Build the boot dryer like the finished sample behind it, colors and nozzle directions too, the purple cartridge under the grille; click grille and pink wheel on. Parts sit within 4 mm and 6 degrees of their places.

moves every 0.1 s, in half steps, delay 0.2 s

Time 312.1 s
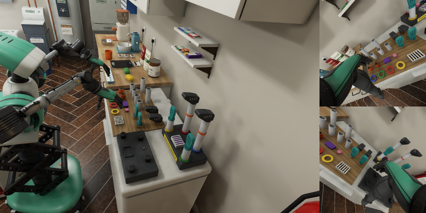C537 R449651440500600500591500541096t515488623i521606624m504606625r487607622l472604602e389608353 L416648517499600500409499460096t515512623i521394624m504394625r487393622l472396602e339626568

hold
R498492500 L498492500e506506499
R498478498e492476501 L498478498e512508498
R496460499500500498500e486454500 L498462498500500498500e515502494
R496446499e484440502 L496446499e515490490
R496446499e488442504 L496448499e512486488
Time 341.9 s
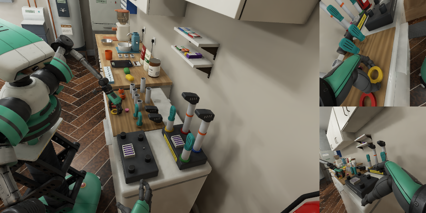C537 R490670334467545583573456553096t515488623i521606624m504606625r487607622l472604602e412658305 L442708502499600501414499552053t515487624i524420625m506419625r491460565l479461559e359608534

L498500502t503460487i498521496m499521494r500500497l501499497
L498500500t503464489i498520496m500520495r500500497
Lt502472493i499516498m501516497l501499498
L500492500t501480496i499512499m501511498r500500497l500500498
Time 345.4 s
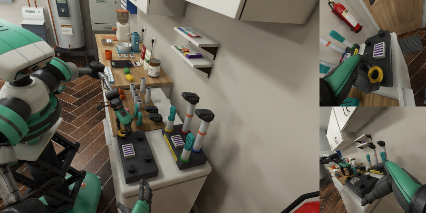C537 R490670334467545583573456553096t515488623i521606624m504606625r487607622l472604602e412658305 L468688432499600501425498566049t515485624i524421625m506421625r490457556l478458551e411641523

L498510500t501481497m500509498
L498510500
L500510500t501483497
L500510500i499508499m500508498
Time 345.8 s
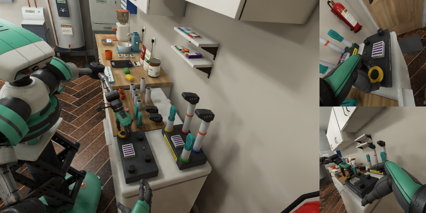C537 R490670334467545583573456553096t515488623i521606624m504606625r487607622l472604602e412658305 L468690432499600501425499566049t516484624i524421625m506421625r490457556l478458551e410642523

L500510500
L500510500
L500510500
L500510502
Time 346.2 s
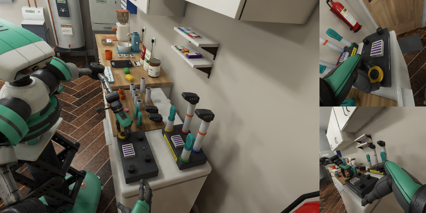C537 R490670334467545583573456553096t515488623i521606624m504606625r487607622l472604602e412658305 L468692432499600501425499566049t516485624i524421625m506421625r490457556l478458551e410643523

L500510502
L500510500
L500510500
hold
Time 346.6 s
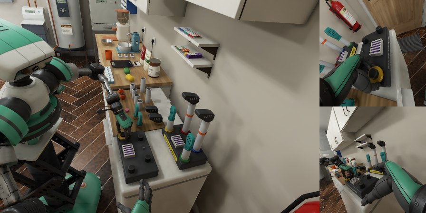C537 R490670334467545583573456553096t515488623i521606624m504606625r487607622l472604602e412658305 L468694432499600501425499566049t516484624i524421625m506421625r490457556l478458551e410644523

hold
L498502500500500500500t500486498i499507499m501507499
L500500500t500495500i500502500m500502500
Lt500501500i500499500m500499500
L500496500t500501500m500499500
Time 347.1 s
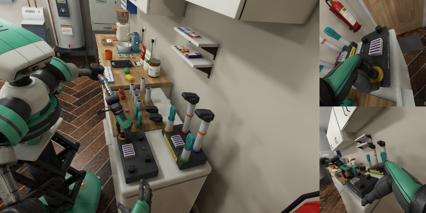C537 R490670334467545583573456553096t515488623i521606624m504606625r487607622l472604602e412658305 L468695432500600501425499566049t516485624i524421625m506421625r490457556l478458551e410644523

L498488500t500501500i500498500m500498500
L501476504t500502500i500498500m500498500
L505460521t500506500i500494500m500494500r500501501l500501501
L509448547500498500500t500511500i500490500m500489500r500500503
L514450583500496500500m500491500r500501504l501502505
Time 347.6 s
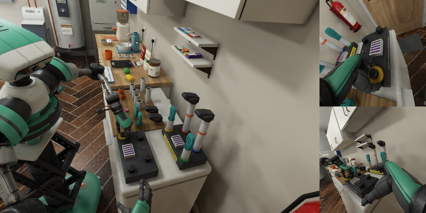C537 R490670334467545583573456553096t515488623i521606624m504606625r487607622l472604602e412658305 L468693432499600501425499566054t515487624i524419625m506418625r490457556l478458551e410643523

L518462613500494500500m500495500r500503505l500501503
L515478631498494500500r500502506l501501506
L507488634498494500500
L497496634500494500500r500500502l501501504
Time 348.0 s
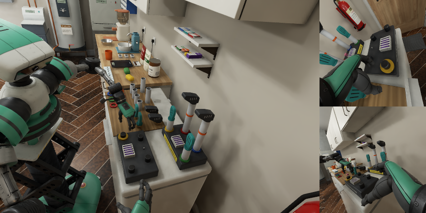C537 R490670334467545583573456553096t515488623i521606624m504606625r487607622l472604602e412658305 L470684447500600501423499564074t515498624i524409625m506408625r490458560l478460555e401635530

L483502632500494502500r500500502
L468508628500494502500
L455514624500494500500e409444503
L440520618500494500500
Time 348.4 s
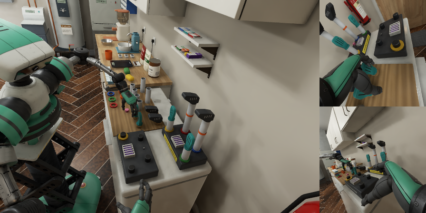C537 R490670334467545583573456553096t515488623i521606624m504606625r487607622l472604602e412658305 L470683475499600500420500560075t515498624i524409625m506408625r490460565l479461559e382623536

L429524611500494500500
L420530602500494502500
L414536593500494500500
L411544584500496500500
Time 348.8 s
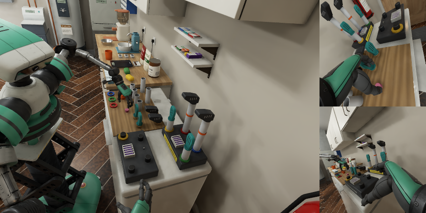C537 R490670334467545583573456553096t515488623i521606624m504606625r487607622l472604602e412658305 L458686499500600499418500557075t515498624i524409625m506408625r490460566l479461560e363611535

L415552573500496500500
L439554551
L464552529502498502500
L484536512
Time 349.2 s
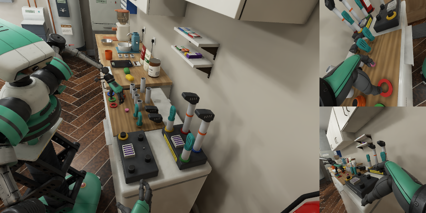C537 R490670334467545583573456553096t515488623i521606624m504606625r487607622l472604602e412658305 L442694515500600499416500554075t515498624i524409625m506408625r490460566l479461560e348607531

L497520505
L500508500
hold
hold
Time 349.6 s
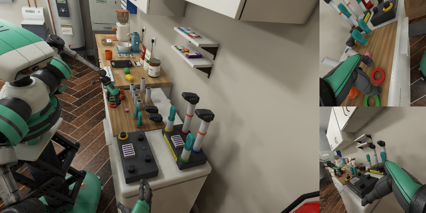C537 R490670334467545583573456553096t515488623i521606624m504606625r487607622l472604602e412658305 L436703521500600500415500552075t515498624i524409625m506408625r490460566l479461560e347608531

hold
L500512498t500497500i500503500m500503500
L500524498500498500500t500491500i499509500m500508500
L500526500t500488500i500513500m500512500
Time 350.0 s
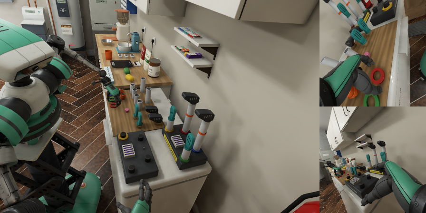C537 R490670334467545583573456553096t515488623i521606624m504606625r487607622l472604602e412658305 L435704521499600500415500552075t515498624i524409625m506408625r490460566l479461560e347609531

L500518500t499488500m500511500
L500508500t500489499i500505500m500505499r500500499l500500499
Lt502473495i499512498m500512497r500500497l500500498
L500502500t504457487i498521496m500520494l501500497
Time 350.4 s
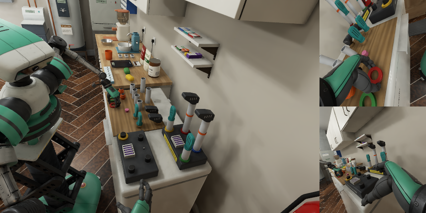C537 R490670334467545583573456553096t515488623i521606624m504606625r487607622l472604602e412658305 L436708521499600500414500552053t515488624i524421625m506419625r490460566l479461560e349610532

Lt504455485i498523495m499523493r500500497
Lt504458486i497524495m499523494r500500497l501499497
Lt503464489i497520496m500519495
L500500500t502472494i498516498m501515497r500500497l500500498
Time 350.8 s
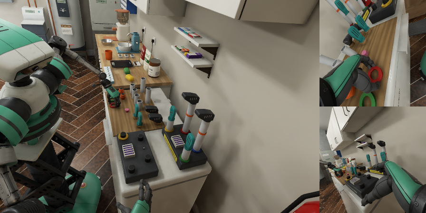C537 R490670334467545583573456553096t515488623i521606624m504606625r487607622l472604602e412658305 L436708521499600500414500552048t515484624i525422625m505421625r490460562l479461557e350610532

L498494500t501480496i499511498m501510498l500500498
L501484496t500488498i499507499m501507499r500499497l500500498
L513464478500502500500t500491499i499506499m500505499l500499498
L528448456500504500500t500493500i499504500m500504500r500499498l500499498
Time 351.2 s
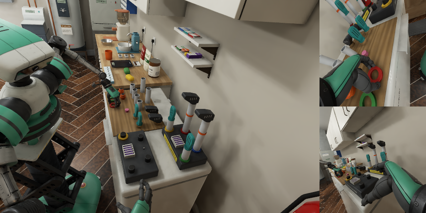C537 R490670334467545583573456553096t515488623i521606624m504606625r487607622l472604602e412658305 L435707521499600500414499552049t515485624i524422625m506420625r490460559l479460554e349610532

L546444427500504500500r499499499l500499499
L561446402500506500500t501487499i499506500m500506499e544492512
L569452389498506500500t501480497i499510499m500509498r500499500l500499500e559508516
L571458387498506500500t501478496i499511498m500511497r500499499e571524518
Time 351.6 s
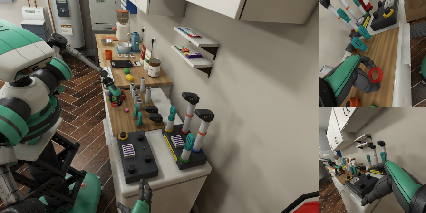C537 R490670334467545583573456553096t515488623i521606624m504606625r487607622l472604602e412658305 L442698510499600500416499554051t515487625i524422626m506420626r490458557l478459552e351606532

L569464387498506500500e578544519
L571464387500506498500t501481497m501509498l500500499
L573468387500506498500t501484498i498509499r500499499
L572472385500506500500t501485498i498508499m501507499
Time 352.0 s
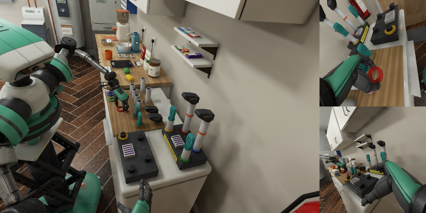C537 R490670334467545583573456553096t515488623i521606624m504606625r487607622l472604602e412658305 L455690489499600500418499558049t515486625i524422625m506421625r490458556l478458552e365611536

L572472385500506498500t501486498m500507499
L572476385500506498500i499507499
L572480385500506498500
L570484383498506500500t501484498i499508499
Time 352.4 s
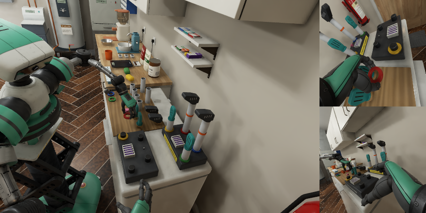C537 R490670334467545583573456553096t515488623i521606624m504606625r487607622l472604602e412658305 L472684463499600500421499562050t515486625i524422625m506421625r490457556l478459551e387627535

L570490385498506498500t501483497i499509499m500508498
L565500392500506498500t501482497m500509498e600532421
L550514414
L532524443t501483498
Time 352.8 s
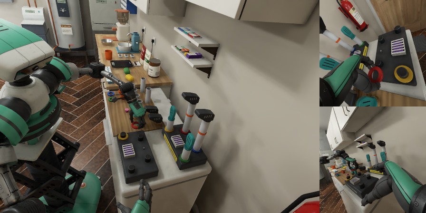C537 R490670334467545583573456553096t515488623i521606624m504606625r487607622l472604602e412658305 L485681443499600499424499565050t515486625i524422625m506421625r490457556l478459551e412641522

L516522473
L503516493t501485498m501508498
L498508502
L498504502t501485498i499508499m500507499
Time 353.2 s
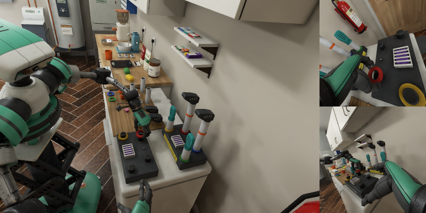C537 R490670334467545583573456553096t515488623i521606624m504606625r487607622l472604602e412658305 L493685429499600500425499566049t515486625i524422625m506421625r490457556l478459551e423644512

hold
L500502500500502500500
L500500500
hold
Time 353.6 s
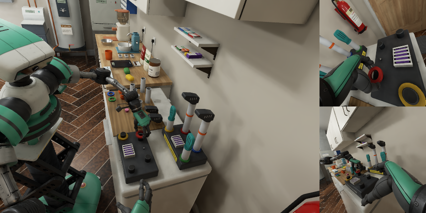C537 R490670334467545583573456553096t515488623i521606624m504606625r487607622l472604602e412658305 L493686429500600500425500566050t515486625i524422625m506421626r490457556l478459551e423645512

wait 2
L500502500t501486498i499507499
L500504500
L500508502502500498500t501487498
L500510502t501485498i498508499
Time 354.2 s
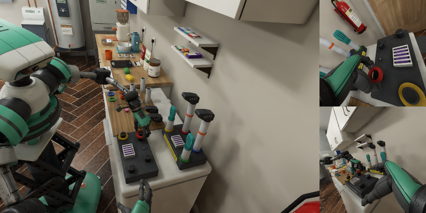C537 R490670334467545583573456553096t515488623i521606624m504606625r487607622l472604602e412658305 L493686429500600500425500566050t515486625i524422625m506421626r490457556l478459551e423645512

L500512500t501484498
L500512500t501483498i499509499m501508498
L500512500t501482498i499509499
L500512500
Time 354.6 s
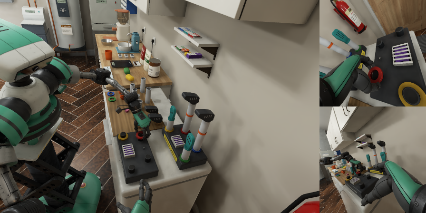C537 R490670334467545583573456553096t515488623i521606624m504606625r487607622l472604602e412658305 L493688430501600500425500566050t515486624i524422625m506421626r490457556l478459551e423646512

L500510500
L498510500t501484498i499508499
L498510500t501485498m500507499
L498512500t501486498i499507499
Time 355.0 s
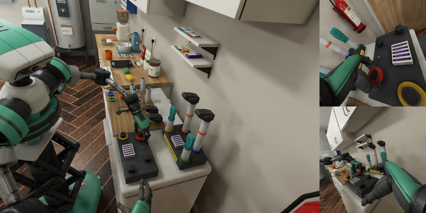C537 R490670334467545583573456553096t515488623i521606624m504606625r487607622l472604602e412658305 L493691430501600500425500566049t515486625i524422625m506421625r490457556l478459551e422647512

L500512500t501487498m500506498
L500512500
L500512500t501486498
L500512500t501482498i498509499m500508499
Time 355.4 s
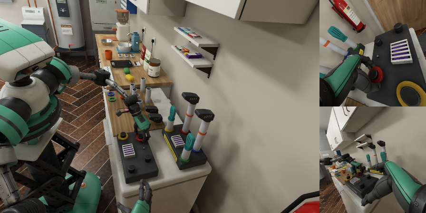C537 R490670334467545583573456553096t515488623i521606624m504606625r487607622l472604602e412658305 L493693430500600500425500566050t515486624i524422625m506421625r490457556l478459551e422647512

L500508500t502479497i498510499m500509499
Lm500509498
Lt501480497
Lt501482497
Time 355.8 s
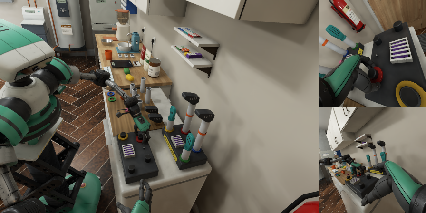C537 R490670334467545583573456553096t515488623i521606624m504606625r487607622l472604602e412658305 L493695430501600500425500566049t516486624i524422626m506421625r490457556l478459551e422648511

Lt501483497i499509498m501508498
Lt500492499i499505499m500504499
L500500500t500499500i500499500m500500501
L500498500t500501500m500499500
Lt500501500i500498500m500498500
L500492500t500502500i500498500m500498499
L500482500t500502500i500497500m500497500
L497460507500498500500t500507500i500492500m500492500r500502504l501501503
L488438518t500510500i500489500m500490500r500501503
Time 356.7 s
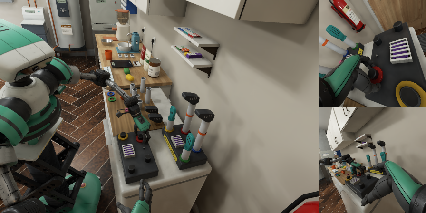C537 R490670334467545583573456553096t515488623i521606624m504606625r487607622l472604602e412658305 L493694430500600500425500566055t515489624i524419625m506418625r490457556l478459551e422648511

L474428542500498500500t500508500r500502507l501502506
L458434573500496500500m501496500r500500504
L444450599r500500504l500500503
L433468613500496502500r500500502l500500502
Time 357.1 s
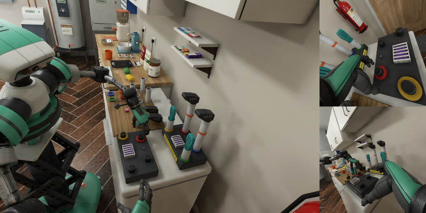C537 R490670334467545583573456553096t515488623i521606624m504606625r487607622l472604602e412658305 L490682435501600500424500565074t515498624i524409626m506409625r490459561l479461556e420644515

L432484617500494502500r500500502l500500502
L432496619500494502500
L432506619500496502500r500501501
L430512619500496502500r500501501
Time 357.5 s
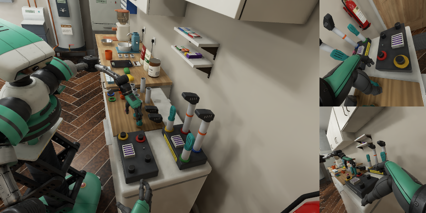C537 R490670334467545583573456553096t515488623i521606624m504606625r487607622l472604602e412658305 L477676458501600500422500562076t515499624i524408626m507408625r490459564l478461559e400634530

L430516617500494502500e376416512
L432518617500494502500e388424496
L434522617498494502500r500500501
L434528617500494502500
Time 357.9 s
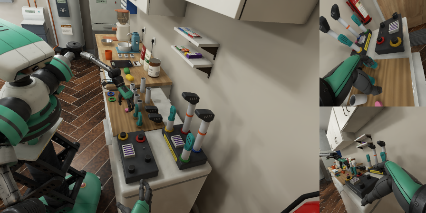C537 R490670334467545583573456553096t515488623i521606624m504606625r487607622l472604602e412658305 L463679482501600500419500559076t515499624i524408626m507408625r490460565l478461559e374617537

L436530616500494502500
L436532614500496502500
L436536614500496502500
L435540612500496500500
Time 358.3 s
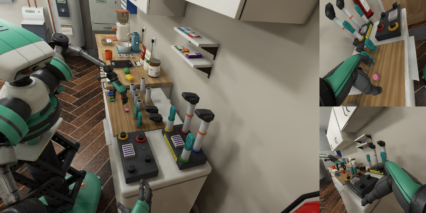C537 R490670334467545583573456553096t515488623i521606624m504606625r487607622l472604602e412658305 L449685506500600500417500556076t515499624i524408626m507408625r490460566l478461559e355606533

L437546608500496500500
L440550604502496502500
L450552586
L464548562
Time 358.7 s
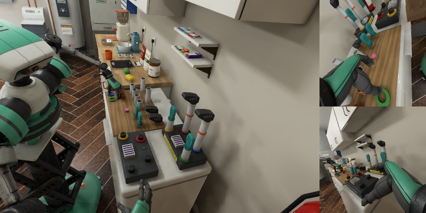C537 R490670334467545583573456553096t515488623i521606624m504606625r487607622l472604602e412658305 L436693528500600499415500553076t515499624i524408626m507408625r490460566l478461559e344607530

L481538533500500500500
L494524513
L500512502
L500506500
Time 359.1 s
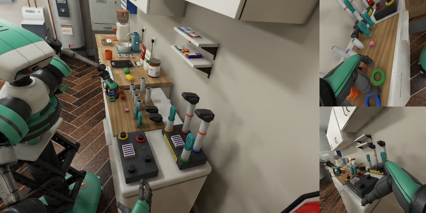C537 R490670334467545583573456553096t515488623i521606624m504606625r487607622l472604602e412658305 L429702539499600500415500552076t515499624i524408626m507408625r490460566l478461559e343611530

hold
hold
hold
L500512500t500494500i500505500m500506500
L500524500t500489500i500511500m500511500
